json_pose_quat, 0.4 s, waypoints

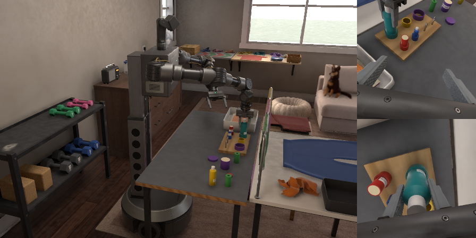R 620 -23 100, 0 0 -100, 99 -14 0, 43. L 434 113 179, 32 -71 -63, -91 -41 0, 107. Base. Camera 524 -2008 906, -16 92 -36, 98 18 1
{"right": {"position": [0.620, -0.023, 0.100], "rotation": [0.001, 0.756, 0.655, 0.001], "gripper": 0.043}, "left": {"position": [0.434, 0.113, 0.179], "rotation": [0.232, 0.758, -0.492, 0.361], "gripper": 0.107}, "base": [0.000, 0.000, 0.000]}

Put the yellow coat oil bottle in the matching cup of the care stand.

{"right": {"gripper": 0.066}}
